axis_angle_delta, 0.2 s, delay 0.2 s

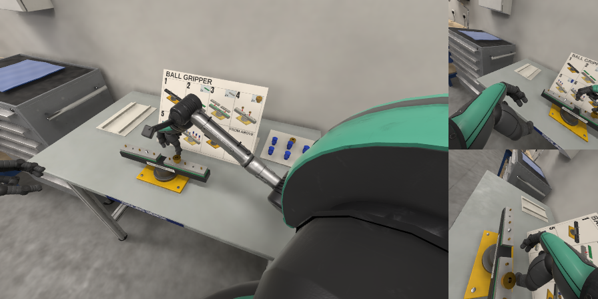R 533 -241 115, -1 0 -100, 100 5 -2, 53, tips 10 18 124, 24 86 126, 7 86 125, -10 40 66, -21 39 59. L 589 93 182, -15 -75 -64, -98 20 0, 40, tips 15 -19 124, 24 -75 125, 7 -74 125, -10 -40 66, -22 -39 59. Base. Head -42 43. Camera 74 -56 568, 52 -49 -70, -67 -74 2

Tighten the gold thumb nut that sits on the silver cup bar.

right position: -1.6 1.1 -0.1; rotation: 0.24 0.58 0.78 0.2; gripper: 7.2; thumb: 0.5 -1.9 0.0; index: 0.0 0.0 -0.1; middle: 0.0 0.0 -0.1; ring: 0.0 0.0 0.0; little: 0.0 0.0 0.0
left position: -0.1 0.0 0.1; rotation: 0.02 -1.00 0.05 0.1; gripper: 4.0; thumb: 0.0 0.0 0.0; index: 0.0 0.0 0.0; middle: 0.0 0.0 0.0; ring: 0.0 0.0 0.0; little: 0.0 0.0 0.0
base: 0.0 0.0 0.0
head: 0.2 -0.1
